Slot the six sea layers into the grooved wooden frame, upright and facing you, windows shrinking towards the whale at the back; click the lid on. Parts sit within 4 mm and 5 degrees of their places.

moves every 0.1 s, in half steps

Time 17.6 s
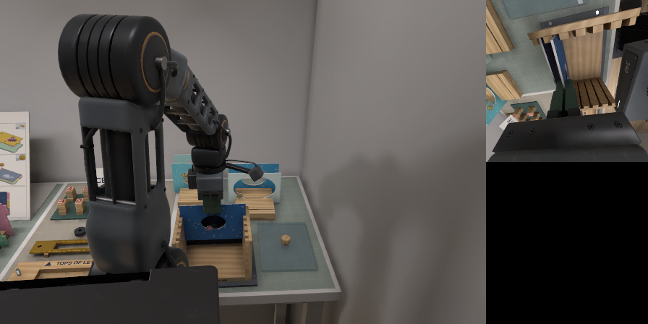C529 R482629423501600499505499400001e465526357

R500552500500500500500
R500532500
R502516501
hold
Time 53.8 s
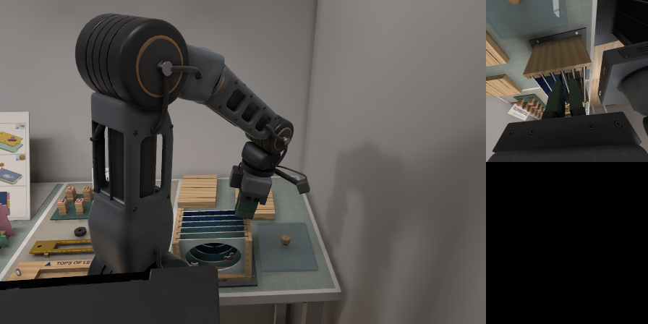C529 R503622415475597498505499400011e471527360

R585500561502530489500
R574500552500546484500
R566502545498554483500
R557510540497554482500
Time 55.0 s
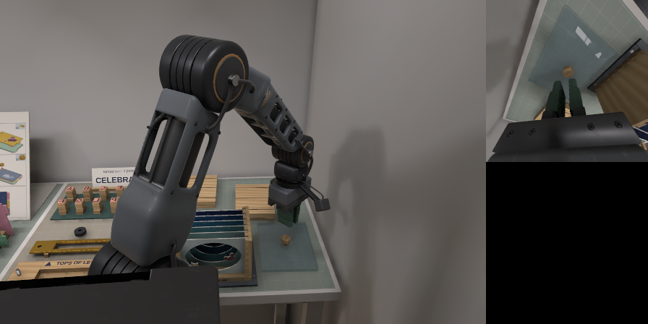C529 R527641431500600500431500427011e487536380

hold
hold
R498506499500500500529
R497514498
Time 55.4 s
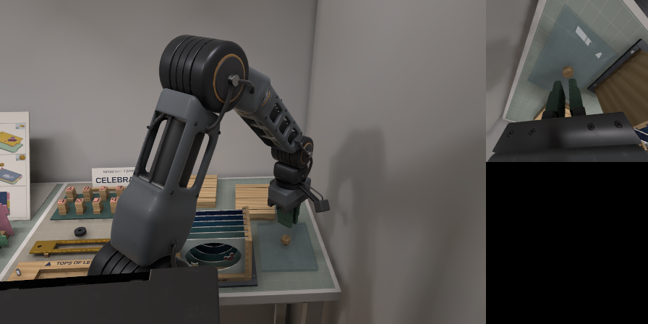C529 R526642431500600500431500427011e487536380

R497524498
R498532499
R500536500
R502538501
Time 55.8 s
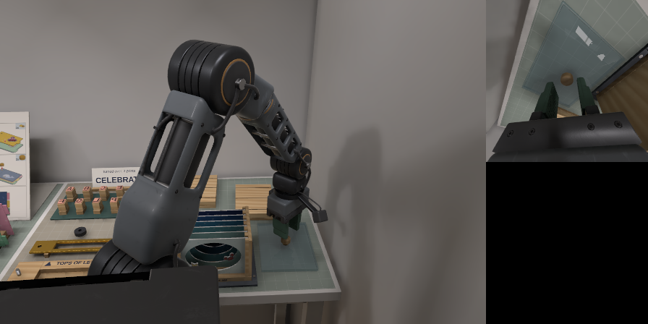C529 R526648430500600500431500427035e489538383

R500538500
R500538500
R500532500
R500522500
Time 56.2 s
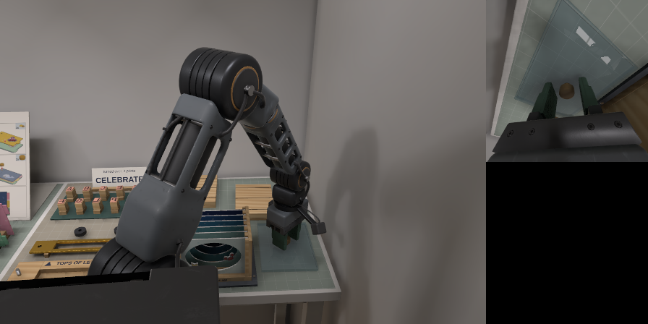C529 R526656430500600500431500427040e492542387

R500510500
hold
R500500500
hold
R500500500500502500460
hold
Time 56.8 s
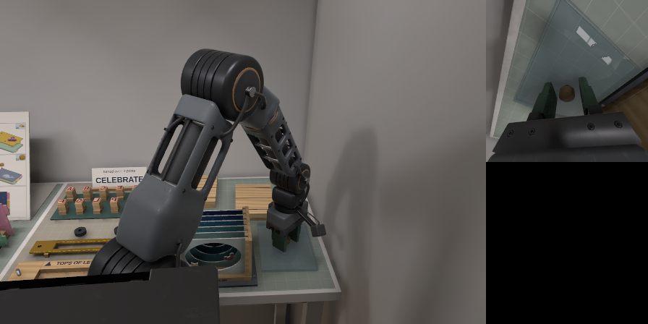C529 R526658430500600500431500428040e492542387

hold
hold
hold
hold
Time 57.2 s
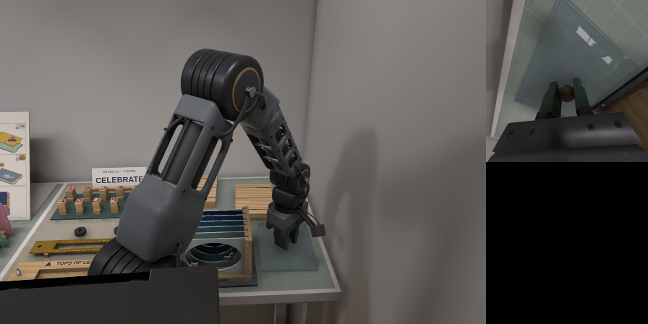C529 R526658430500600500431500428023e492542387

R500496500
R500474500
R500446500
R500412500
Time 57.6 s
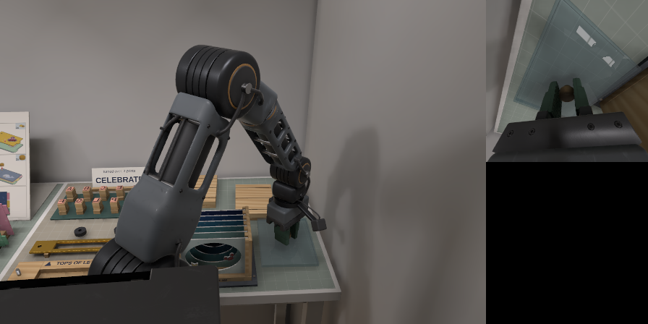C529 R526652430500600500431500428023e490540384

R499388502
R496390500
R489408496
R476438490
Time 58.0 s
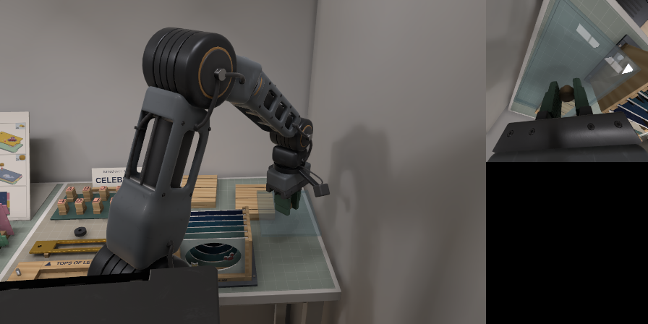C529 R525629430500600500431500428023e482532374

R460464486500504500500
R446484482500528500500
R436496479500556500500
R438500480500570500500
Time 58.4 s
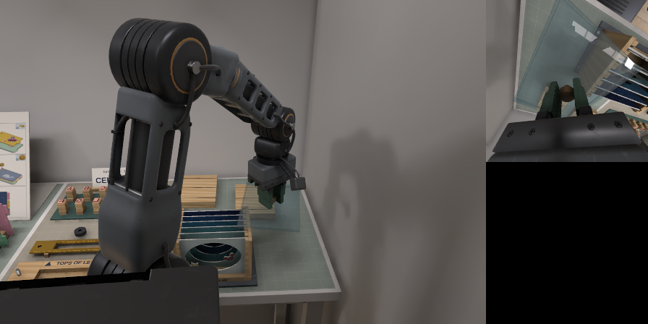C529 R514624426501600500417501445023e474529366

R444500481502576501500
R447500483501580503500
R447500483501580503500
R447500483502578501500
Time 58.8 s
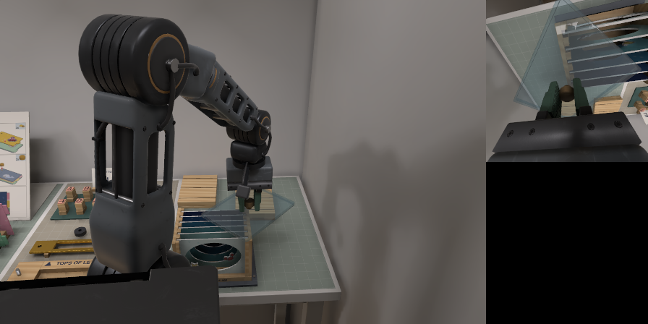C529 R502624422501600500400501501023e468527360

R448500481502578501500
R446500482501580503500
R444500481499576502500
R444500481499554502500
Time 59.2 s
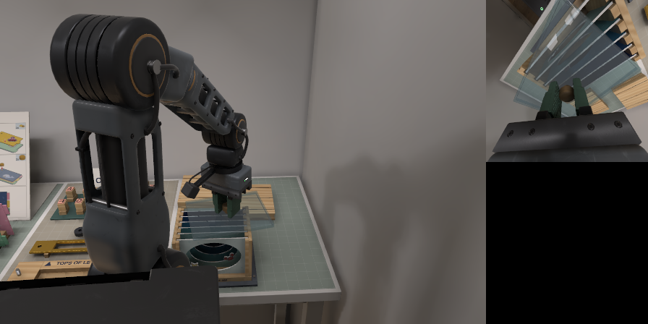C529 R490624418501600500418501557023e464526353

R450502482502528501500
R471502490500512500500
R490500497499504502500
hold
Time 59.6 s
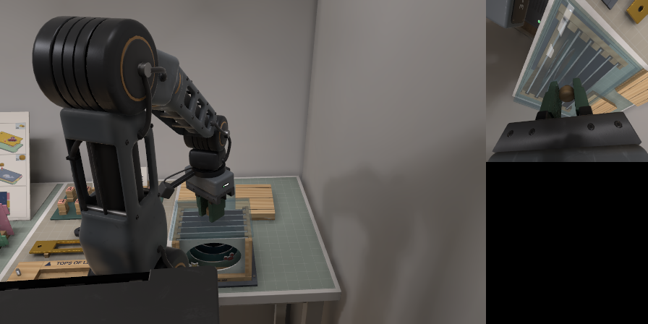C529 R483625416501600500426501567023e463526349

R502500501
hold
R503506499
R502512497498500499500
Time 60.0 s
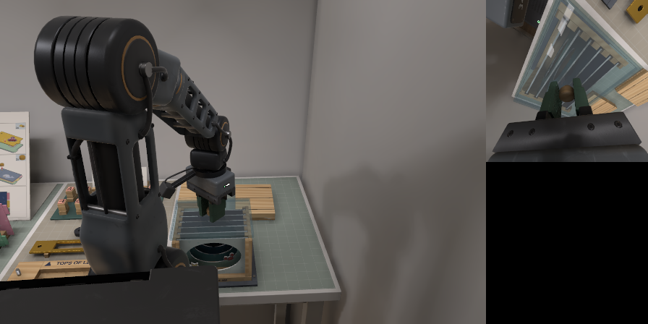C529 R483625416500600500426500567023e463526349

R501512498
R500512500
R500512500
R500512500
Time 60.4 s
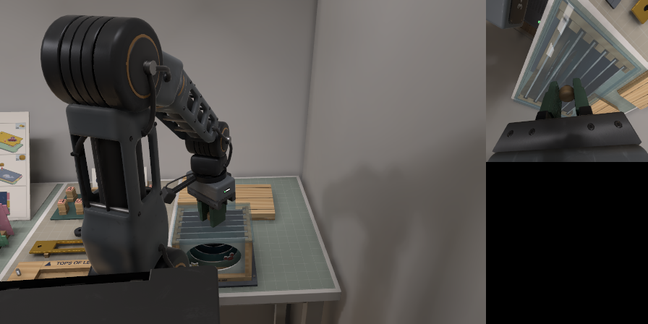C529 R483628415501600499426501567023e463526352

hold
hold
hold
R500510500
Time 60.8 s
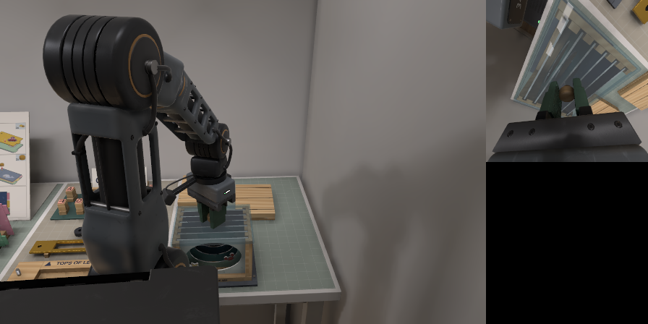C529 R483629415501600499426501567023e463526352

R500516500
R500520500
R500524500
hold
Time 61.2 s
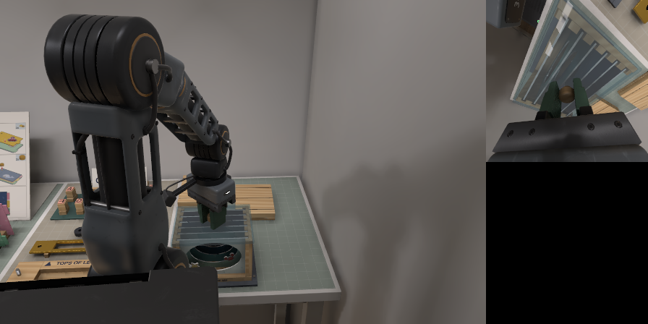C529 R483630415501600500426501567024e464526353

hold
R500512500
R500504500
R500500500
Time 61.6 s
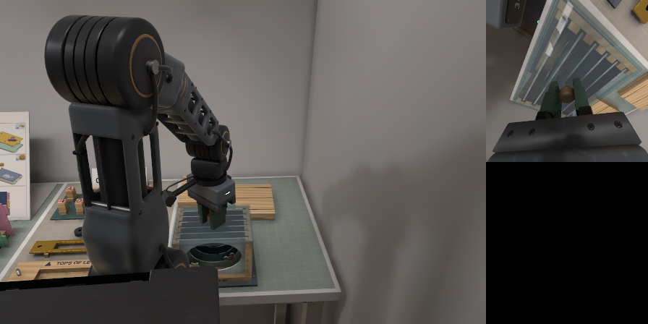C529 R483630415500600499426501567023e464526353

R500498500
hold
hold
R500498500498500499523
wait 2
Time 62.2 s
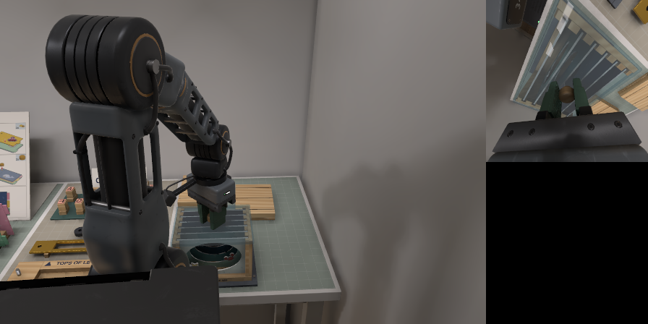C529 R483630415500600499426501567023e464526353

hold
hold
hold
hold
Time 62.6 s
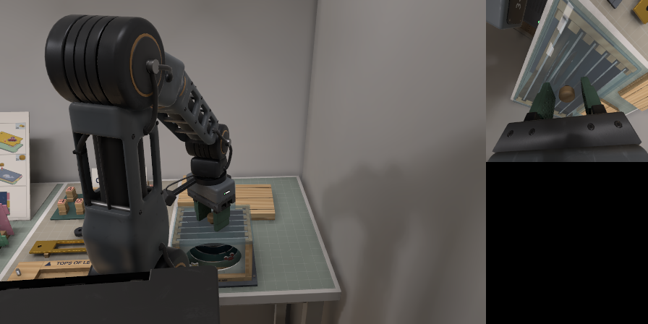C529 R483629415501600499426501567046e464526353

hold
R500482500
R500450500
R501418498
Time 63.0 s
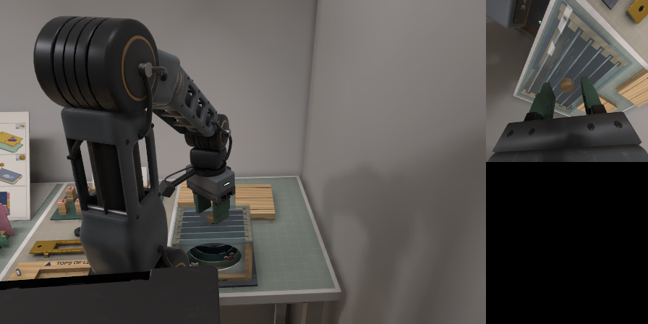C529 R483622415501600499426501567046e463526349

R501392498
R500392500
R498412499
R500444500
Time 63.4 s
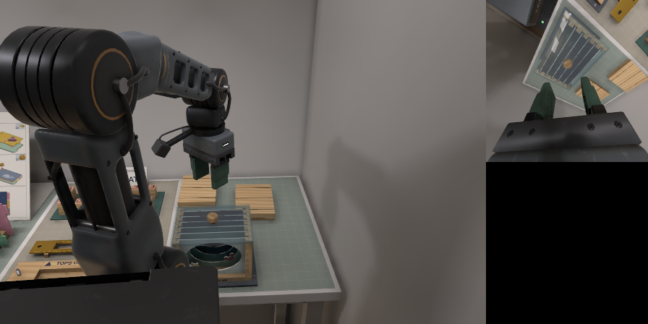C529 R483601415501600499426501567046e459527338

R500476500
hold
hold
hold
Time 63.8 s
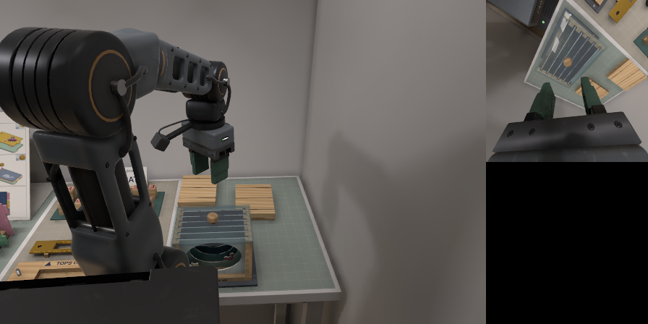C529 R483599415501600499426501567046e459527337

hold
hold
hold
hold
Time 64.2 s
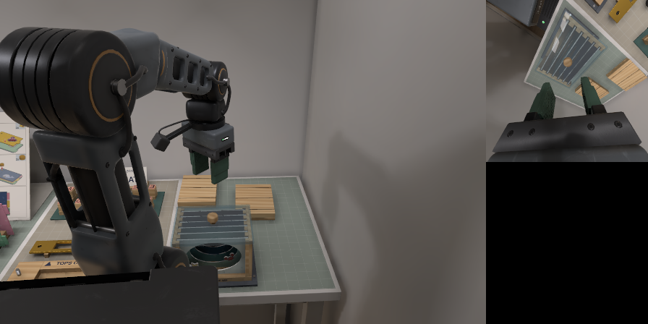C529 R483599415501600499426501567046e459527337

done
